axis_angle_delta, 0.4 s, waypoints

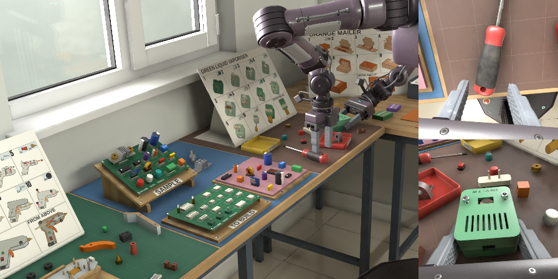R 455 -67 758, 20 87 -45, 97 -23 -1, 66. L 290 223 798, 0 0 -100, 4 -100 0, 50. Base. Camera -827 1508 1478, 75 -56 -36, -62 -78 -6

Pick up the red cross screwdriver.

right position: 0.0 0.0 0.0; rotation: -0.39 -0.83 0.39 0.7; gripper: 5.6
left position: 0.1 0.2 -0.4; rotation: -0.01 0.01 -1.00 1.5
base: 0.0 0.0 0.0
